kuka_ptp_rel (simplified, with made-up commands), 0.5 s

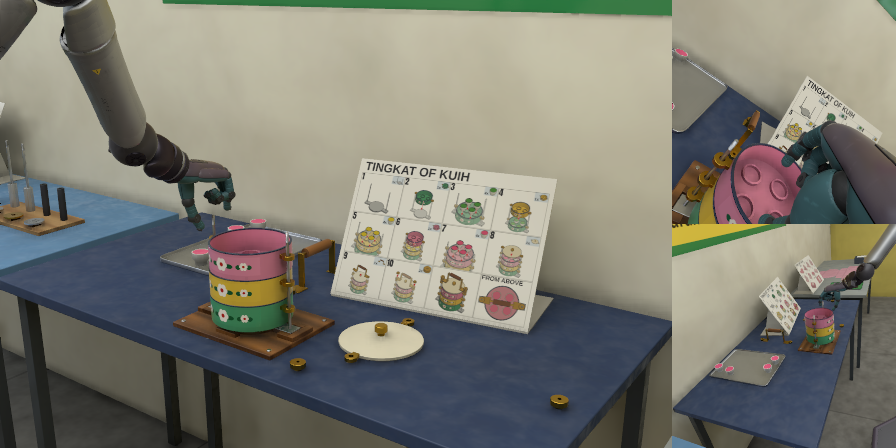R joints 71 56 48 123 -3 -29 -47, 517 -149 235, 31 0 -95, 95 -6 31, 35, tips 15 12 125, 15 81 125, 6 43 74, -10 40 67, -22 39 60. Torso joints 836. Base. Camera -484 -1198 659, 76 58 -30, 61 -80 -1

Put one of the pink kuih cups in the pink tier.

PTP_REL {A1 -33.51, A2 3.24, A3 -10.36, A4 -19.33, A5 49.00, A6 -5.06, A7 -8.60}
GRIP(32.0)
SET_thumb({thumb_x -0.1, thumb_y 0.3, thumb_z -1.0})
SET_index({index_x 0.0, index_y -2.0, index_z 0.2})
SET_little({little_x -0.3, little_y 0.1, little_z -1.2})
SET_torso({t1 1.1})
